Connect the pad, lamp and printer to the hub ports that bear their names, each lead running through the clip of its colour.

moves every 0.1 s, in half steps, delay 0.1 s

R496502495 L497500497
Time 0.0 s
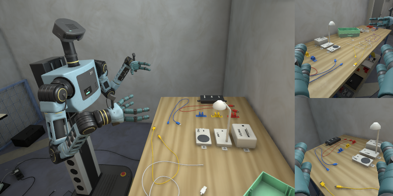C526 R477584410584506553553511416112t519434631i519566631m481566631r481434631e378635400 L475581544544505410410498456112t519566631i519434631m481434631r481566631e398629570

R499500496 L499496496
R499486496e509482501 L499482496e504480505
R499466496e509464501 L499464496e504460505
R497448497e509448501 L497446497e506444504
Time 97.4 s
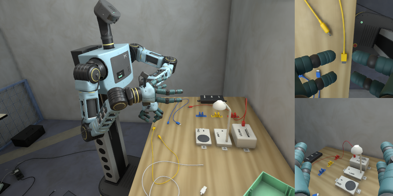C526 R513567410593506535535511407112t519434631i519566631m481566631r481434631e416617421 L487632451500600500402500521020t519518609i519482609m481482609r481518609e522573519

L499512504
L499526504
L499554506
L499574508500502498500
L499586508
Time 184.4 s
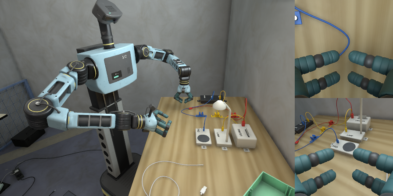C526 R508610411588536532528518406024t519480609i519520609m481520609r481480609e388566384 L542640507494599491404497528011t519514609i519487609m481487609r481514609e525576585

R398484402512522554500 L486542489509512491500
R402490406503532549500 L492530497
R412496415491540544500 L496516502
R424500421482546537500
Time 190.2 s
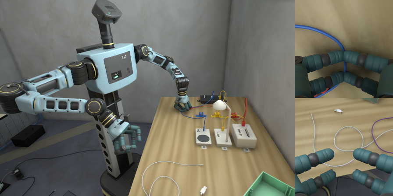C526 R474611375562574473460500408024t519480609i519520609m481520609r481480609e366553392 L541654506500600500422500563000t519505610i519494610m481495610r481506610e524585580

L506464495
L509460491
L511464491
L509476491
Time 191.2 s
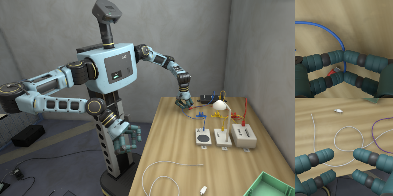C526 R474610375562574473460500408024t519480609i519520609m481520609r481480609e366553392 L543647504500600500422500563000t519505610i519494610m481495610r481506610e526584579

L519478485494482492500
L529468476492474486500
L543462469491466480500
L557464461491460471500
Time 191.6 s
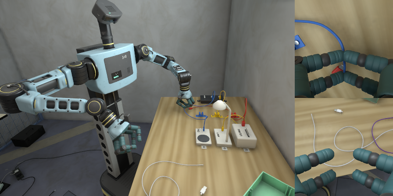C526 R474611375562574473460500408024t519480609i519520609m481520609r481480609e366553392 L546644502504600498417505556000t519505610i519494610m481495610r481506610e526584578

L569474455489460467500
L577488452489462466500
L576502454487468466500
L569512459488472470500
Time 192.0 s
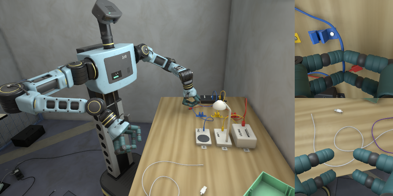C526 R474611375562574473460500408024t519480609i519520609m481520609r481480609e366553392 L555640496519598496410519538000t519505610i519494610m481495610r481506610e528588572

L550514470488480479500
L533512480492486486500
L517508490494492492500
hold
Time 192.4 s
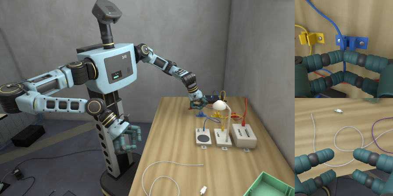C526 R474611375562574473460500408024t519480609i519520609m481520609r481480609e366553392 L567641488535594493409535521000t519505610i519494610m481495610r481506610e528593566

hold
hold
L497504499
L497510495
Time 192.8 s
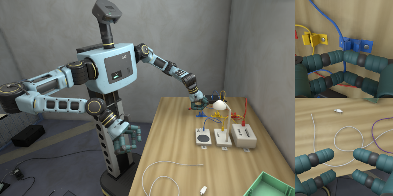C526 R474611375562574473460500408024t519480609i519520609m481520609r481480609e366553392 L568642488537593493409537519000t519505610i519494610m481495610r481506610e527593565

L497522488498500501500
L497528484
L496532486497502499500
L496530491
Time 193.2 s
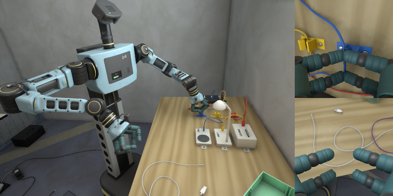C526 R474611375562574473460500408024t519480609i519520609m481520609r481480609e366553392 L568646485536593493409537519000t519505610i519494610m481495610r481506610e527595564

L497528495
L497524499
L498524501t500488490i500517484m500518484r500483484
L499522503t500491493i500513489m500514488r500486488
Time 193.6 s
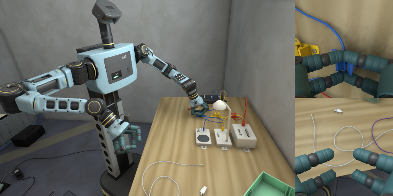C526 R474611375562574473460500408024t519480609i519520609m481520609r481480609e366553392 L567650484537593492410538520000t519505609i519494610m481495610r481506610e526597563

L501518502t500492494i500511491m500511491r500489491
L501512502t500493495i500510492m500511492r500489492
hold
Lm500511491
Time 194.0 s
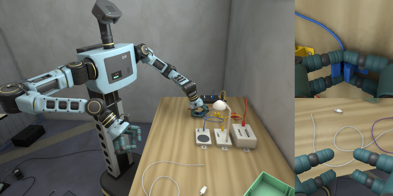C526 R474611375562574473460500408024t519480609i519520609m481520609r481480609e366553392 L568653484537593492410538520000t519505610i519494610m481495611r481506611e525597562

hold
Lr500489491
hold
Lt500492494i500511491m500512490r500488490
Lt500493495i500511492m500511491r500489491
L496500502
L495500503
L493502503
L493500503
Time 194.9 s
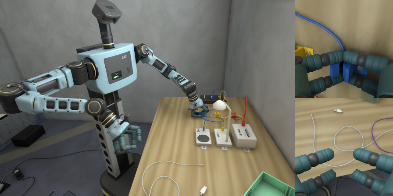C526 R474611375562574473460500408024t519480609i519520609m481520609r481480609e366553392 L567653484537593492410538520000t519505610i519494610m481495611r481506611e525597562

L495500503t500491493i500512490m500513489r500487489
Lt500490492i500514488m500514487r500486487
Li500515487m500516486r500484486
Lt500489490i500517485m500517484r500483484
Lt500488489i500518483m500518482r500482482
Li500518482m500519481r500481481
L496498502t500493492i500513487m500513487r500487487
L496494502t500503497i500500495m500500495r500500495
L496492502t500510499i500491499m500490498r500509498
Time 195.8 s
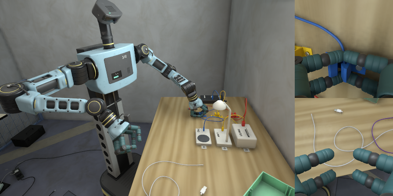C526 R474611375562574473460500408024t519480609i519520609m481520609r481480609e366553392 L567653484537593492409538520000t519505610i519494610m481495610r481506610e525597563

L497492503t500511500i500488500m500488499r500511499
Lr500511501
Lt500504501i500492501m500492501r500506501
Lm500497500r500502500
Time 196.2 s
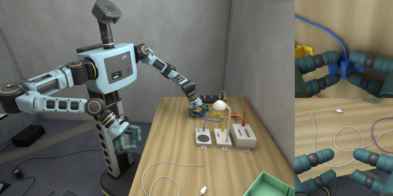C526 R474611375562574473460500408024t519480609i519520609m481520609r481480609e366553392 L566653485537593492410538520014t519516609i519485609m481485609r481515609e525597563

Li500497500m500499500
Lm500501500
hold
L498496501t500501500i500498501m500499500r500501500
L496494502m500499500
L495486503498498501500
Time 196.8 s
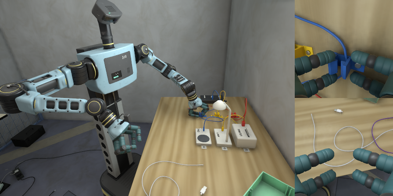C526 R474611375562574473460500408024t519480609i519520609m481520609r481480609e366553392 L566652485537593492410538520020t519517609i519481609m481483609r481517609e525597563

L489476505
L486464508498494505500i500501500
L484458514494488511500e508484514
L487458519489478520500i500502499
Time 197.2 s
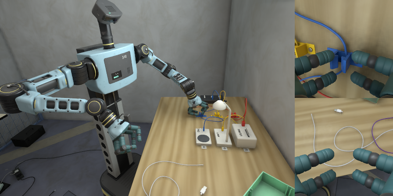C526 R474611375562574473460500408024t519480609i519520609m481520609r481480609e366553392 L565650485537593491409538519022t519518609i519480610m481482609r481518609e525596564

L491466528485468529500
L496474535482458537500
L500478539479450540500i500501500
L504478542477446541500
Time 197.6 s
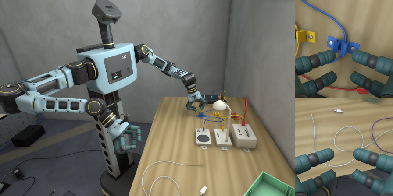C526 R474611375562574473460500408024t519480609i519520609m481520609r481480609e366553392 L563643489524596489403524501020t519518609i519481609m481482609r481518609e526594568

L509478544478442539500
L514478544481440535500
L517480541486436531500
L519482537490434527500
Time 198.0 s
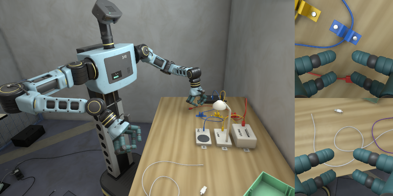C526 R474611375562574473460500408024t519480609i519520609m481520609r481480609e366553392 L564640496506598482406500467019t519518609i519482609m481482609r481518609e524592573

L521484532493432523500
L521488528496432520500
L521490521499430518500
L517494518504430514500
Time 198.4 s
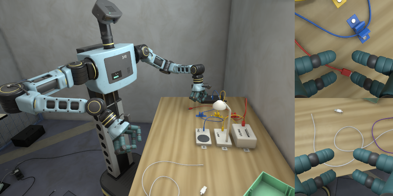C526 R474611375562574473460500408024t519480609i519520609m481520609r481480609e366553392 L567637501500597478423486438019t519518609i519482609m481482609r481518609e522592575

L514498516508428512500
L507502515509430511500
L502504514511430510500
L495508518513430509500
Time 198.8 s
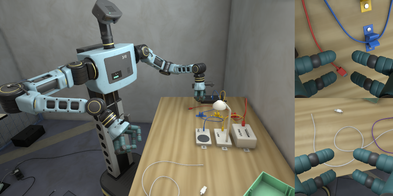C526 R474611375562574473460500408024t519480609i519520609m481520609r481480609e366553392 L570637504501598481461482410019t519518609i519482609m481482609r481518609e522594573

L489510523517430508500
L481514526519434507500e492508497
L476516529519440507500
L476516529518452505500
